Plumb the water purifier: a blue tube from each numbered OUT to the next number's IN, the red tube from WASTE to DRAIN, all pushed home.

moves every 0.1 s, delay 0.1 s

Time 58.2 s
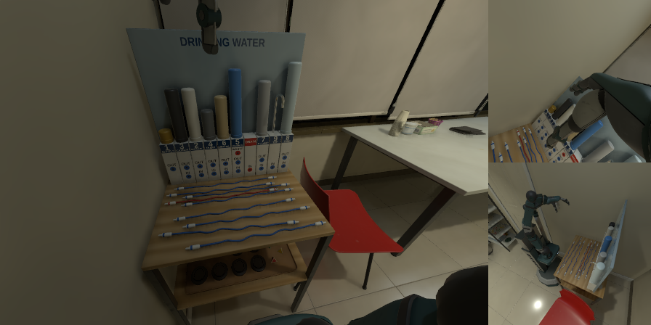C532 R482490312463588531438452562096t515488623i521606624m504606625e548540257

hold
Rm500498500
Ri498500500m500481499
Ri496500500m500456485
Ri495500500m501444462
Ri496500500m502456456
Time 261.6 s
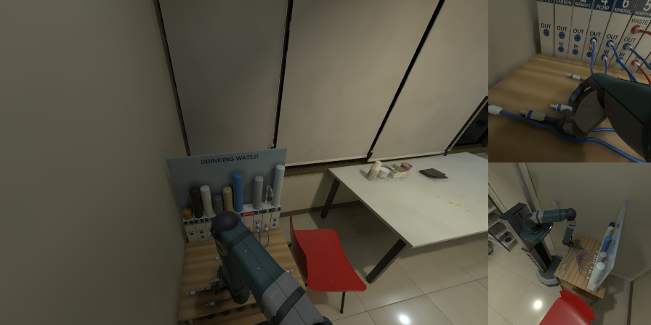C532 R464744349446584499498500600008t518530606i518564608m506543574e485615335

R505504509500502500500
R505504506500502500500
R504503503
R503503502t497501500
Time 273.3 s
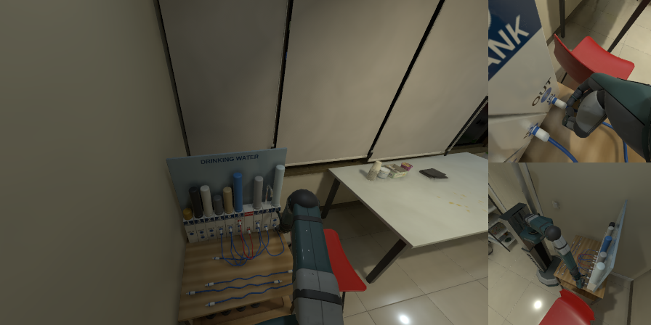C532 R551737415445578529583550523000t514537606i519552609m507545563e550605349

hold
R500500500
hold
R500499499
hold
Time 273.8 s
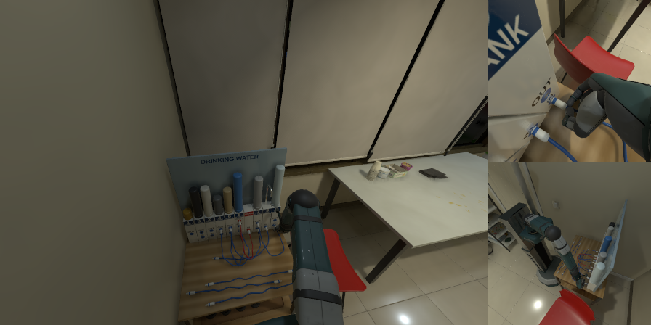C532 R551737415445578528583550523000t514537606i519552609m507545563e550605349

hold
Rt505510494i503489491m500500502
R499499498t504502498i500501496m500499505
Rt504494501i499511498m500498509
Rt503492502i499513499m500499506
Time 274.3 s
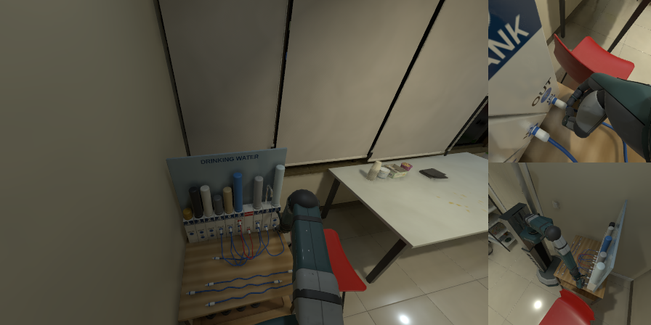C532 R551737415445578528583550523000t515536606i519552609m507545564e550605349

Rt501491503i498512501
Rt500496500i499505501m500500502
Rm500500504
Ri500499500
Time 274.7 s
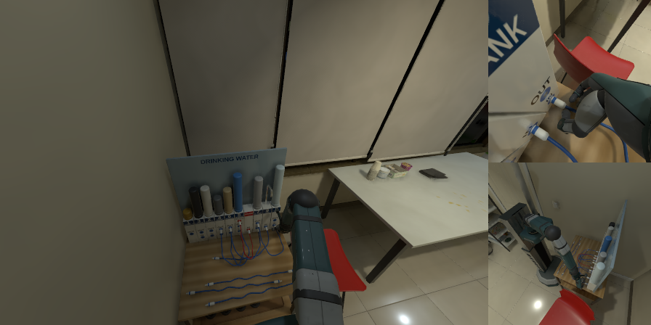C532 R551737415445578529583550523010t518529608i518565608m507544570e549605349

Rt500501499
hold
R501497499
R502493497
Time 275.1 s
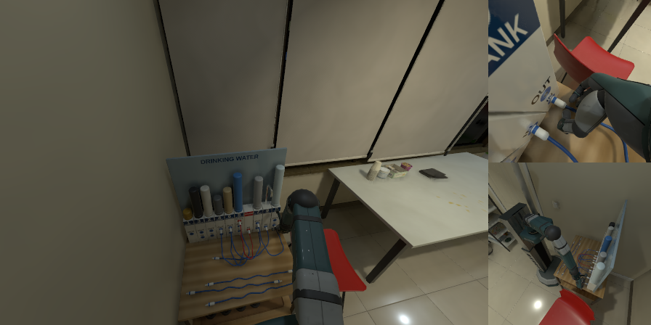C532 R551737415445578529583550523010t518529606i518565608m507543574e549605349

R504487495500501500500
R505482492
R501478484
R497475477
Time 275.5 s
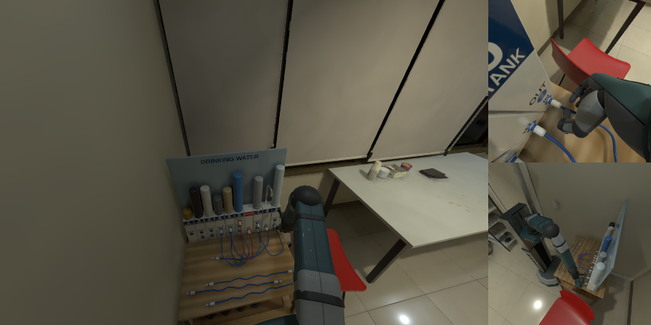C532 R552731412445578529584550523010t518529606i518565608m507543574e550599348

R494472474
R494470475
R496470481
R498472488
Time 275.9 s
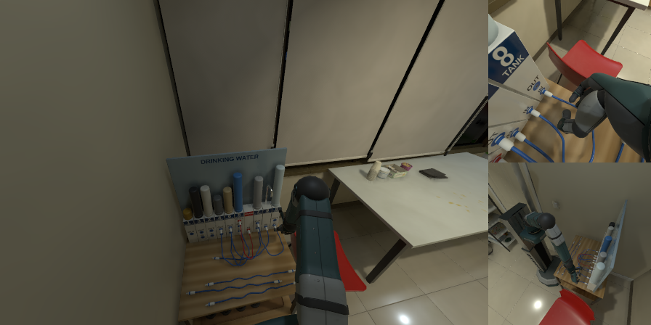C532 R550718401445578529584550523010t518529606i518565608m507543574e549585342

R499478494
R500485497
R500492498
hold
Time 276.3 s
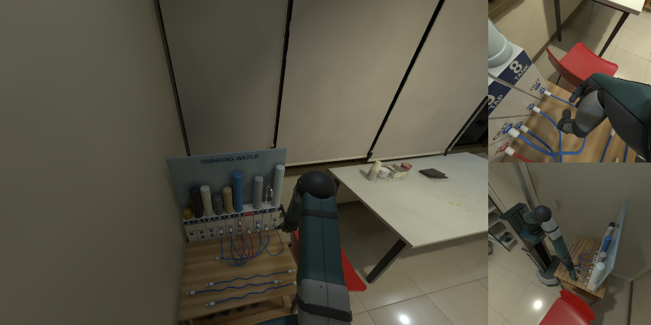C532 R550710399445578529584550523010t518529606i518565608m507543574e549576337

hold
hold
R491498498501498500500t500504500i501495500
R481495495502494499500
R471493491503490498500t500504500i501495500
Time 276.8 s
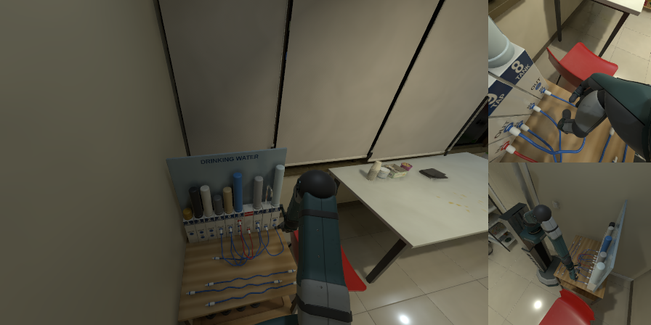C532 R549709398445578529583550524009t518530606i518564608m507543574e548575336

R463491489505487497500t500503500i500495500
R455489486506484497500i500496500
R447487484506481496500t500501500
R440487482507478496500t500501499i500497499m500500499
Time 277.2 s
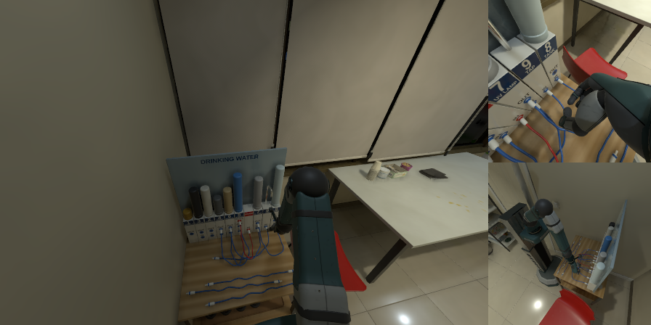C532 R534706393443579524579544542001t518534606i518557608m507543574e540571334

R437486482508477496500t500502500i500499500m499500500
R436486481508477496500t500503498i501496498m500500499
R435487480509477497500t501508496i502492495m500500497
R433493481509476497500t500501499i500498499m500500501
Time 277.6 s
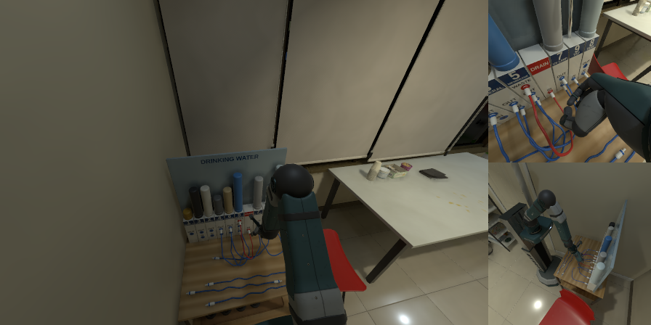C532 R509700385443581513563533570000t518536606i519555607m506543574e527565329

R433502481509476497500t500505498i500496498m500500499
R437518481509478498500t500499502i499505503m500500502
R443531482509480498500t500499502
R447540484509481498500i499504502
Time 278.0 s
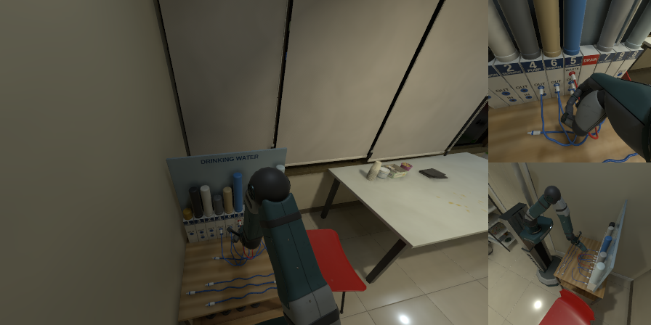C532 R486699378443582506539521589000t518539604i519552605m506543573e512568328

R450545485509482499500
R455549486508484499500
R463552488508487499500
R479554493506492500500
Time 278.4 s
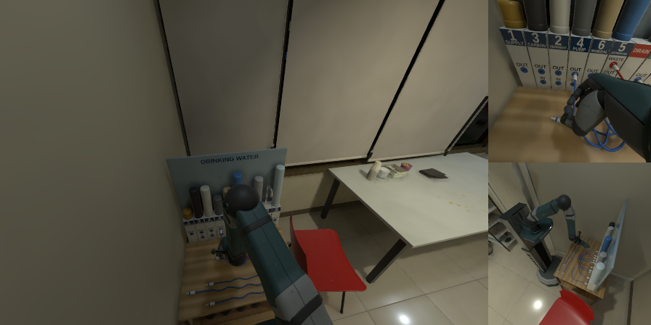C532 R463719370445584501511506599000t518538606i519556608m507543574e496588333

R494552498504497500500
R509538505502501500500
R518522510501504500500
R519510511500505500500
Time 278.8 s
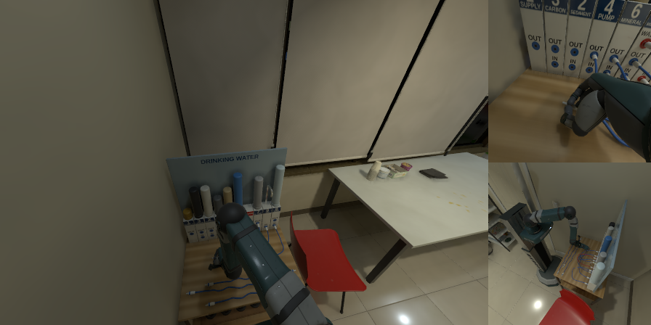C532 R459740369446584502504500600000t518538606i519556608m507543574e490609337

R516504509500505500500
R509501506
R504500502m499500501
hold
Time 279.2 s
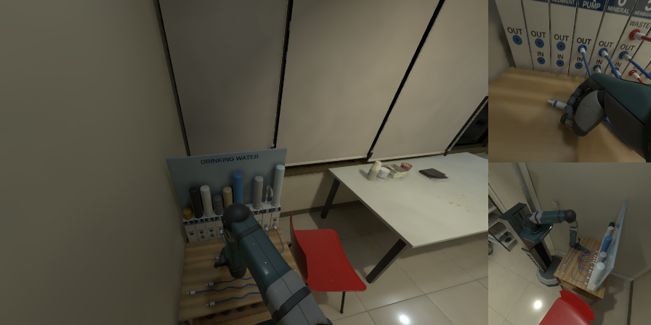C532 R464742373446584505510500600000t518538606i519556608m506543574e494612340

hold
Rt500494500i499506500
Rt500492501i499508500
hold
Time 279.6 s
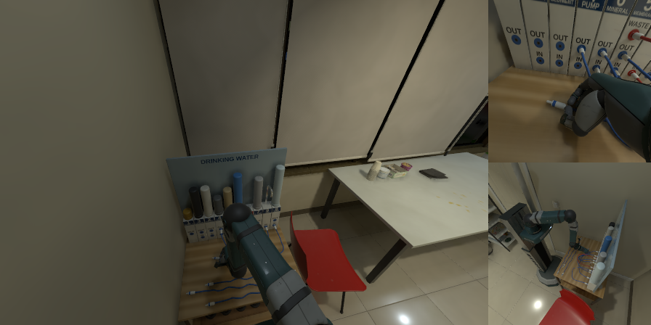C532 R465742373446584506510500600000t518535606i518558608m506543575e494612340

Rt500497500
R500501500
R500505500m501501499
R500510499
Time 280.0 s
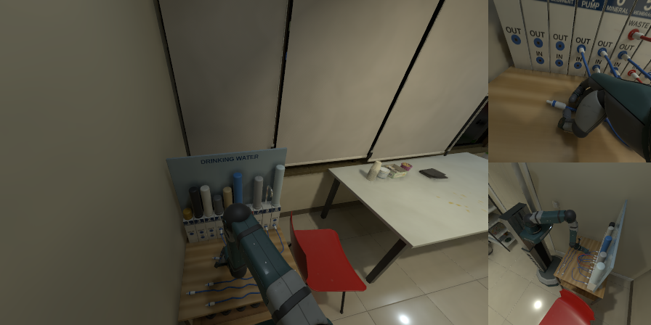C532 R465743374446584506510500600008t518531606i518564608m506543575e494612341

R500510499
R500507499
hold
Rm500499500
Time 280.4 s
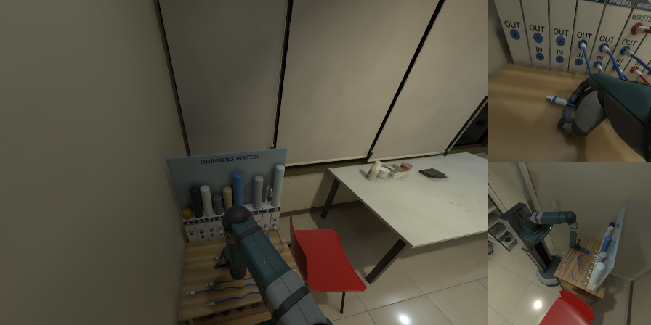C532 R465745374446584506510499600008t518531606i518564607m507544574e494615341

Rt499499501m500499501
hold
R500503499
hold
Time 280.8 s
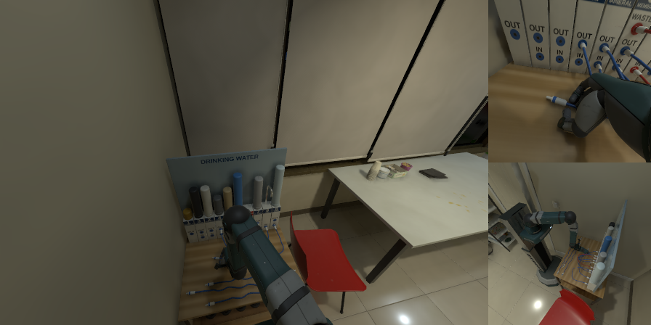C532 R465745374446584506510499600008t518531606i518564607m507543574e494615341

Rt499500501i500499501
Rt499504501i500496501
hold
Rt499504500i500495500
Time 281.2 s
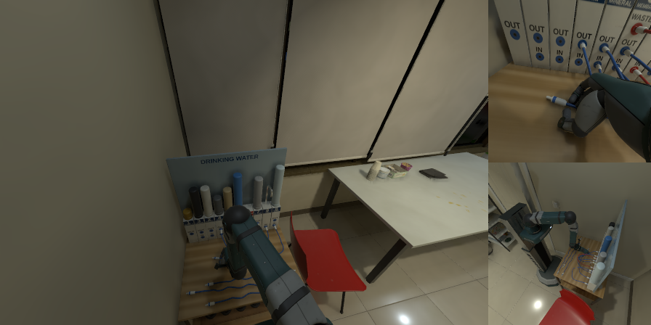C532 R465745374446584506510499600006t518532607i518562608m507543575e494615341

Rt499503500i500495500
Ri501495500
Rt499497500i500495500
Ri500495500
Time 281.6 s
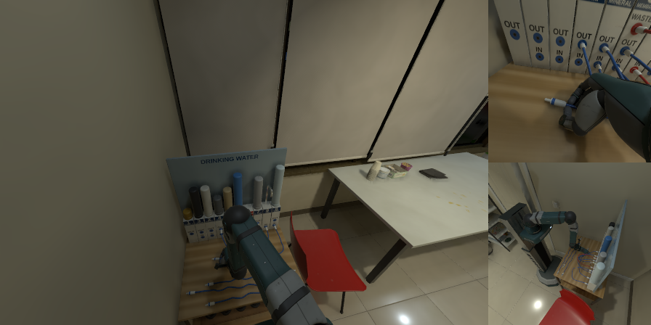C532 R465745374446584506510499600000t518535606i519557608m507543574e494615341

Ri500495500
Ri501495500
Ri501495500
Ri501496499
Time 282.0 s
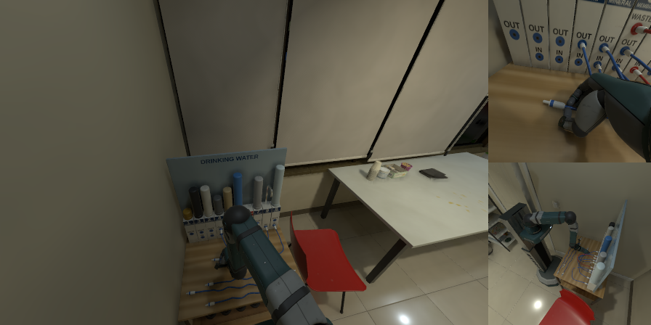C532 R465745374446584506510499600000t518533606i519552608m507543574e494615341

hold
Rt500505499i501495497m500500498
Rt501510496i502491494m500500497
Rt501514494i502487491
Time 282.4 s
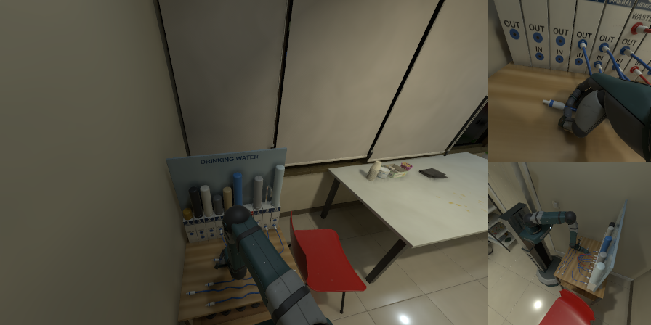C532 R465746374446584506510500600000t518533605i520550608m506543574e494615341

Rt501514493m500500497
R500500499t501514493m500500497
R500495499i503486491m500500497
R502489494499501501500i503486490m500500497
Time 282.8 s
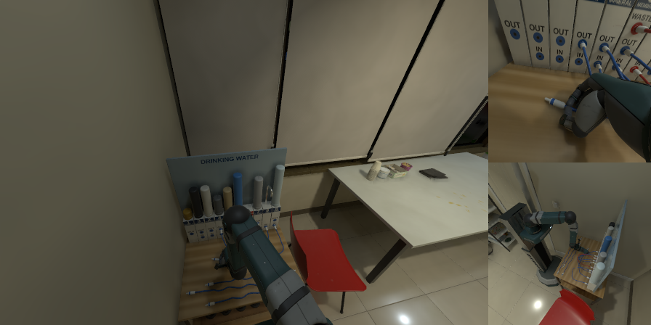C532 R465745373446584505510500600000t518535606i520550608m506543570e494615341

R506484487m500500497
R512486477499501501500t500510495i502489493m500500497
R518491467498501501500t500509496i502491494m500500497
R528495459497503501500t500510495i502489493m500500497
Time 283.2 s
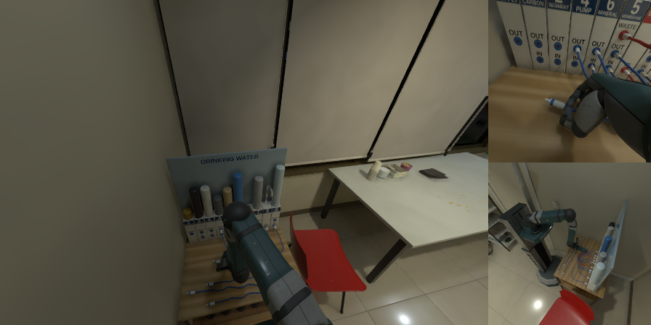C532 R469740366445584505511501599000t518535606i519550608m507543566e494610340

R539495456496506501500t501512494i503488491
R549494462495511502500t501514493i503487490m500501498
R556492472495516503500t501515492i503485489
R561490484494521504500
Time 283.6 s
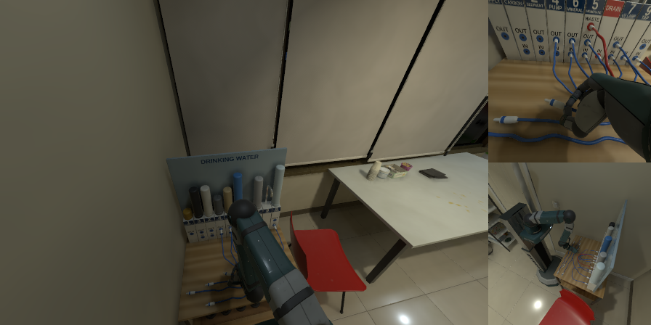C532 R487737349444583507523508597000t518535606i519550608m507544563e498609342

R563487495493525504500m500501499
R563482505492528504500
R562479512493528505500
R560478517493528505500
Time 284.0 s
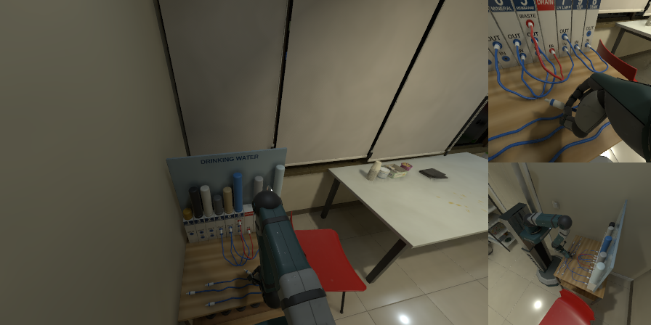C532 R513730348444580520556520580000t518535606i519550608m507545562e519606349

R560479521493528506500
R559482528494527506500
R556486534494525506500
R551490543494522507500
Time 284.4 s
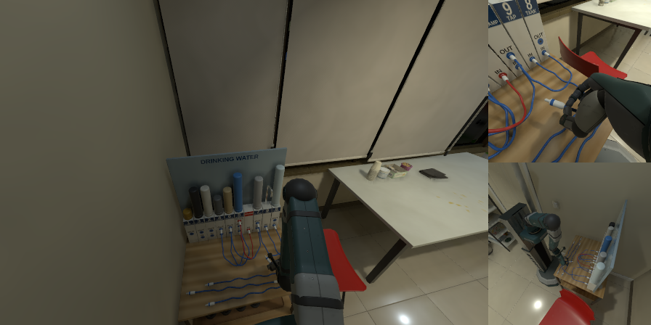C532 R537722359447578534580532550000t518535606i519550608m507545562e542590346

R544495549494518507500
R533501555494514506500
R521506561495510506500
R510508559496507505500
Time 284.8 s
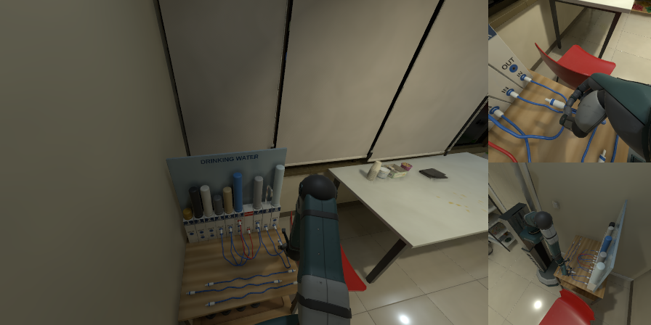C532 R552721381449576541586544526000t518535606i519550608m507545562e552582340

R501508552496504504500
R497506542497501503500
R496504534
R497503525500500501500
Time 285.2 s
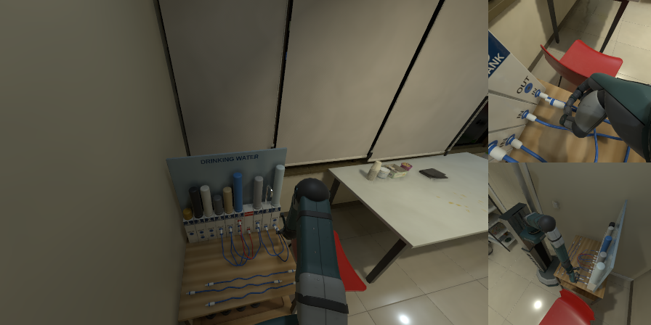C532 R552724402446575539584550519000t518535606i519550608m507545562e551588343

R498501517t500511494i502489492
R499500509500500500500t500507497i501492495
hold
hold
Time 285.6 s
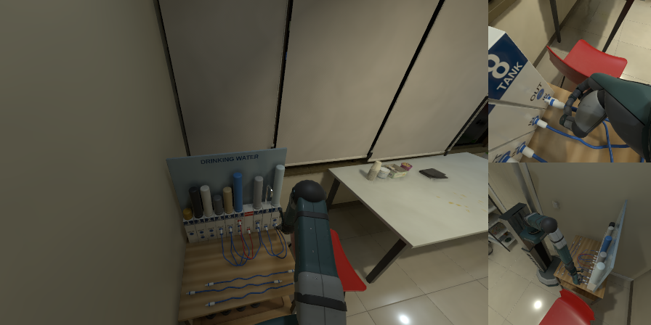C532 R551724409446575539584551519000t518535607i520550608m507545562e549591345

Ri500492494
hold
hold
hold
